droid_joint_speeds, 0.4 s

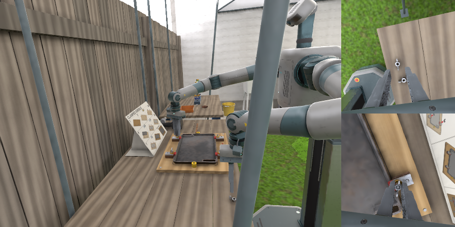R joints 76 27 -89 69 -100 81 -18, 725 -203 853, 0 -1 -100, 87 -49 0, 16. L joints 71 82 -91 129 75 -76 -45, 398 436 888, 0 -1 -100, 100 -6 0, 35. Torso joints 751. Base. Camera 488 1111 1372, 20 -94 -27, -98 -18 -8

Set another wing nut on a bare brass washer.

[-0.05, -0.01, 0.10, -0.02, -0.05, 0.06, 1.70, 0.93, 0.00, 0.00, 0.00, 0.00, 0.00, 0.00, 0.00, 0.72, 0.000, 0.000, 0.000, 0.000]
